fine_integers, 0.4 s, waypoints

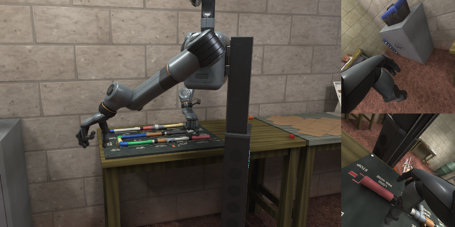R 154 -194 67, 2 1 -100, -52 86 0, 68, tips 17 -12 122, 29 101 125, 6 44 75, -13 40 67. L 385 456 185, 0 1 -100, -99 -14 0, 56, tips 16 -11 123, 27 -83 124, 6 -83 124, -13 -40 67. Base. Camera -177 1362 543, 28 -93 -23, -96 -28 0
15385,-19437,6709,-8383,30063,112,6772,1674,-1194,12218,2851,10060,12484,560,4396,7494,-1310,4018,6657,38546,45558,18459,-23638,20569,147,5602,1643,-1084,12313,2689,-8334,12423,560,-8339,12430,-1309,-4007,6667,0,0,0

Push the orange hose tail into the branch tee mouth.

17511,-23869,7681,-4796,30939,418,4408,1673,243,12358,2668,8091,12519,560,4388,7470,-1320,4018,6605,38504,45545,18454,-23636,20567,144,5639,1633,-1073,12311,2732,-8326,12427,560,-8369,12434,-1311,-4006,6677,2,0,-1
